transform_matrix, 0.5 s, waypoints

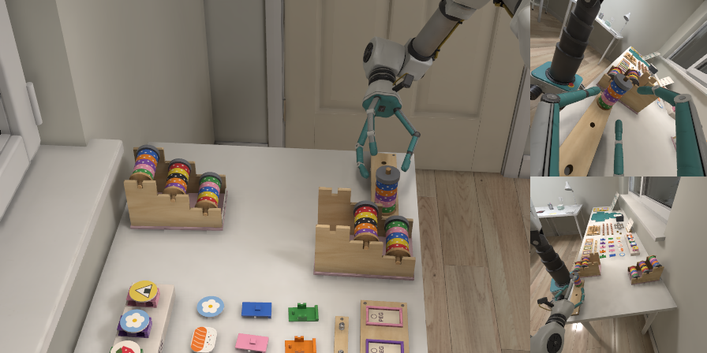R 221 -490 89, 24 93 -30, 97 -21 13, 81, tips 0 -47 200, 41 24 199, -41 24 200. Base. Camera 629 727 1115, -10 -76 -64, -99 15 -2
matrix: -0.062 0.969 0.237 0.221 0.319 -0.206 0.925 -0.490 0.946 0.133 -0.296 0.089; gripper: 0.081; thumb: 0.000 -0.047 0.200; index: 0.041 0.024 0.199; middle: -0.041 0.024 0.200
base: 0.000 0.000 0.000

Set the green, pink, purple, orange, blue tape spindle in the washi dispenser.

matrix: 0.045 0.967 0.250 0.223 0.171 -0.254 0.952 -0.485 0.984 0.000 -0.177 0.069; gripper: 0.082
